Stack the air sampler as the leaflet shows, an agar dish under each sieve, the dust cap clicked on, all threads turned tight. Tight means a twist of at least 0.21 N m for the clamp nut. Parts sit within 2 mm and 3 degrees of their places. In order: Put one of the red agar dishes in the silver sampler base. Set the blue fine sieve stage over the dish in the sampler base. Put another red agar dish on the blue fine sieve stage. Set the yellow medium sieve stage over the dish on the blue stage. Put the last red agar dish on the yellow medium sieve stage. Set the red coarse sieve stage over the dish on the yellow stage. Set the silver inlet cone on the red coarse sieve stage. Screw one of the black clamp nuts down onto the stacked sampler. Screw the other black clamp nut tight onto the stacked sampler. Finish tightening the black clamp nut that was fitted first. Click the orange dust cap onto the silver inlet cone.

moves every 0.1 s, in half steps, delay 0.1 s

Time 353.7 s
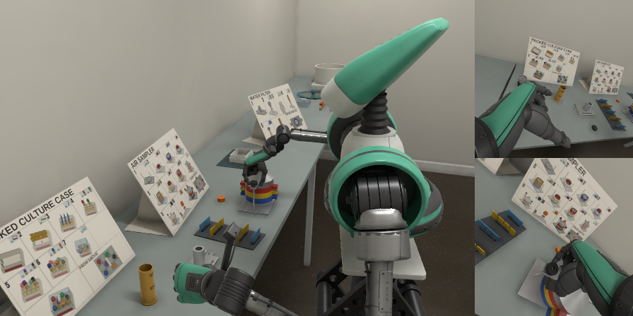C521 R515668630501600501402501519020t515523624i515571625m507544566r490542558l478541552e622624616 L479640448515557581598500482068t515509624i515397625m506456574r490460566l479461560e567658412

R498496501498394501500m500500506r500499505l500499503
R497496499498392501500r500499505l500500502
R496496498498392501500r500501503e426448544
R494496499498398501500t500504500i500497500m500500501r500500502l501499504
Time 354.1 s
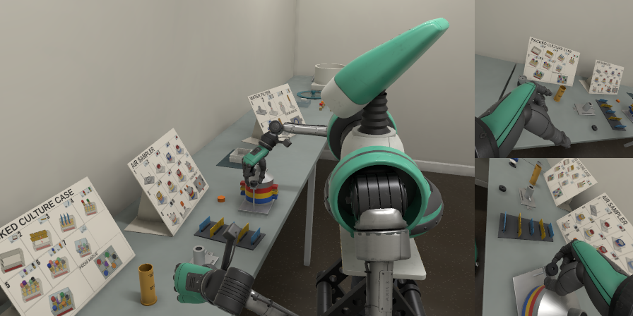C521 R515669630500600500417501444020t515523624i515571625m507544573r490540565l478540556e615619622 L479640449515557581598500482068t515509624i515397625m506456574r490460566l479461560e567658412

R497496499498420501500t500505500i500496500l501499503
R497494499499440503500t500505500i500496500
R500496500501448502500t500501500
R497496502503454501500t501513496i502489497m500500499r500500499l500501499e419376508
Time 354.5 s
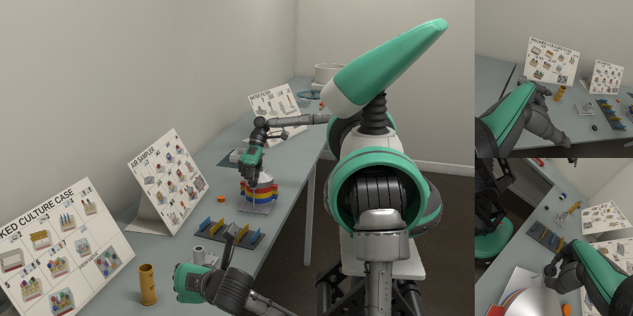C521 R515669630500600500460499408015t516526625i515568625m507543574r490540566l479539559e600604630 L479640449515557581598500482068t515509624i515397625m506456574r490460566l479461560e567658412

R496498501500472500500t502527490i504476491m500500497r500500497l500500498
R498500497498494501500t503532487i505468487l501500497
R503500498498524501500t503536484i505468485m500500497r500500497l501500497e547560502
R508502497499550498500t505535484i505468484m500500497r500500497e583616495
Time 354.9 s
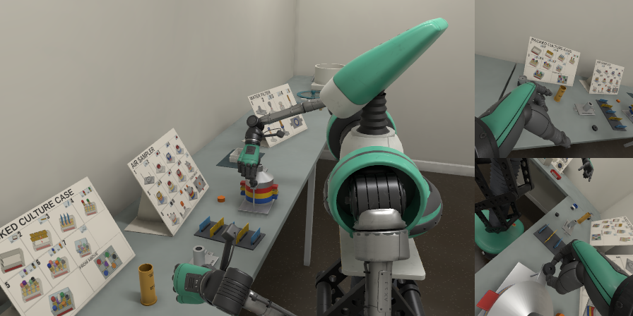C521 R515668630500600500473500404008t513531623i517564624m507543571r490540563l479539557e590588631 L479640449515557581598500482068t515509624i515397625m506456574r490460566l479461560e567658412

R508502497499562498500t508530488i504472488m500500497r500500497l500500498e584624483
R507502500499578498500t511525491i502479492m500500497r500500497l500500498e587604469
R507502500499596498500t513519494i502484495m500500497r500500497l500501498
R507504500499608498500t513514496i502490497m500500497l500501498
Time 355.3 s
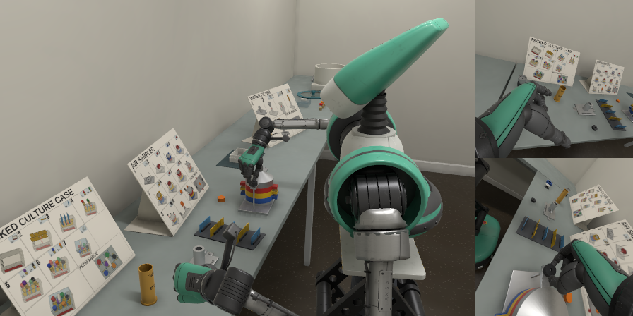C521 R515668630500600500430500429007t509531623i515563624m507544567r491540559l479539554e606610627 L479640449515557581598500482068t515509624i515397625m506456574r490460566l479461560e567658412

R508506497501610497500t512509498i501494498m500500497r499501498l500501498
R508506494502608499500t509506499i501497499m500501498e557540460
R506508494500606500500t507504499l500501499e539540465
R501506494500606500500t506509498i501490498r500502499e515536476
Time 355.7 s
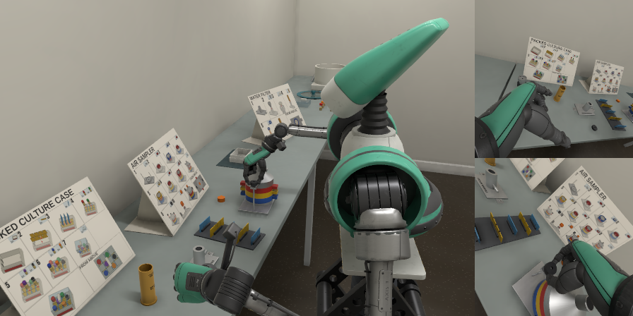C521 R516668631501600500400501509010t515531623i515567625m507544563r490541557l479541552e622623617 L479640449515557581598500482068t515509624i515397625m506456574r490460566l479461560e567658412

R499504496502608499500t505515495i502483495
R498502497502610499500t506523491i505475491
R498502497503610501500i504476491
R495502496503610501500t506524491i504476491
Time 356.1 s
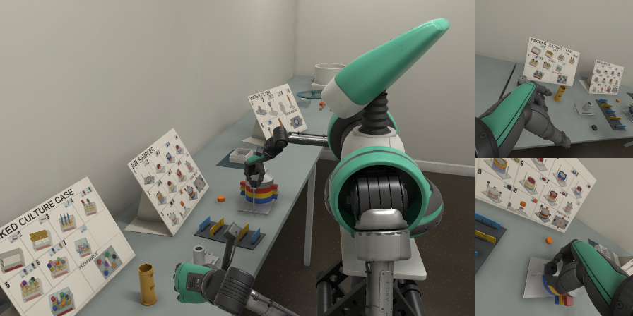C521 R516668631501600499429501570009t515531623i517565625m507544563r490543557l478541551e619626617 L480640449515557581598500482068t515509624i515397625m506456574r490460566l479461560e567658412

R493500497503608501500t506526490i503474490m500501499
R494498502504584499500t506525491i504476491r500501499e418484528
R495498503503542501500t506522492i504479493
Rt506520493i503482494
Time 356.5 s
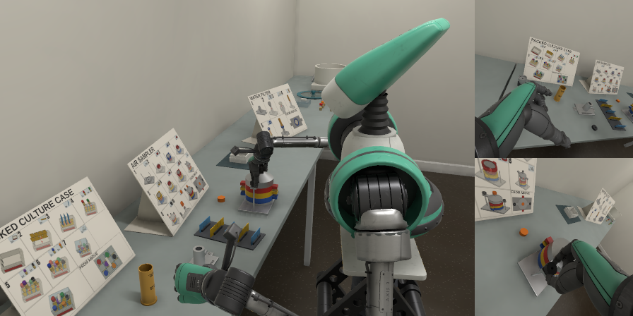C521 R515668630501600500485500599009t515530624i515564624m507545563r490543556l478541551e603625623 L479640448515557581598500482068t515509624i515397625m506456574r490460566l479461560e567658412

Rt506518494i502485495l500501500
R493498504501502502500t506516495i502487496
Rt506514496i502488497
Rt505514496i501489497
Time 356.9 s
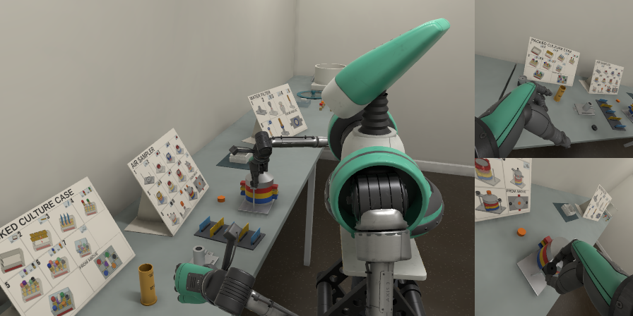C521 R515668630501600500487500599010t515530624i515564624m507545562r490543556l478542551e601624624 L480640448515557581598500482068t515509624i515397625m506456574r490460566l479461560e567658412

Rt503507499i501495499
Rt500501500i500500499
Rt500500499i500501500
Rt501500499i500502500
Rt501500499i500502500
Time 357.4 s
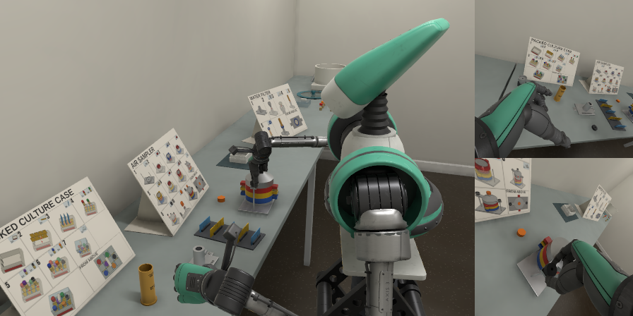C521 R515668630501600500487500599014t514527624i515566624m507545562r490543556l478542551e601624624 L479640448515557581598500482068t515509624i515397625m506456574r490460566l479461560e567658412

Rt502499500i500503500
Rt502493500i500507500m500499504r500498503l501498502
Rt502493501i500505501m500498507r500499503l500499503
R500500500i500504501m500498507r500498506l501498505
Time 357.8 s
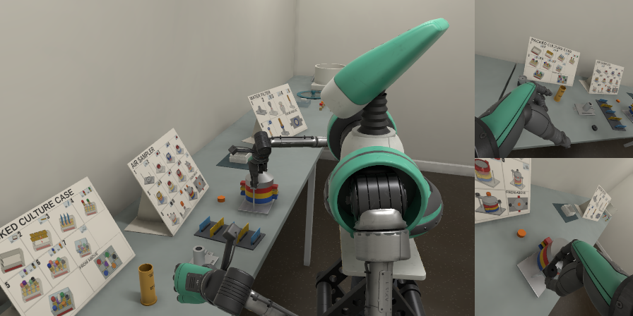C521 R514668630500600500487500599019t515523624i515570624m507545563r490543557l478542552e601625624 L479640448515557581598500482068t515509624i515397625m506456574r490460566l479461560e567658412

Rt500499500m499500506r500499504l500499504
Rm499500505
Rr500500502l500500502
R500496500m500500502
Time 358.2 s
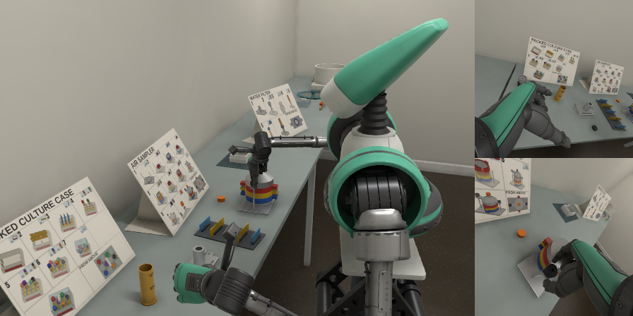C521 R514668630500600500488500599024t516519624i515574625m506543572r490541562l478540557e601625623 L479640449515557581598500482068t515509624i515397625m506456574r490460566l479461560e567658412

R499492498r500500502l500500502
R499482498r500500502
R500470500l501500501
R500456500r500499501
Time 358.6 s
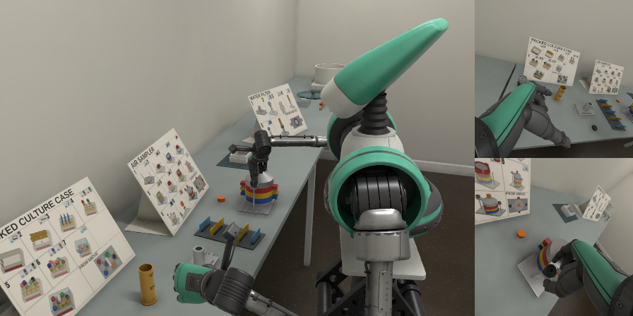C521 R514666630500600500488500599024t516519624i515574625m506543574r490541564l478540559e601624624 L479640449515557581598500482068t515509624i515397625m506456574r490460566l479461560e567658412

R500446500r500499501e494482509
R500452500e493484507
R500474500e496490505
hold
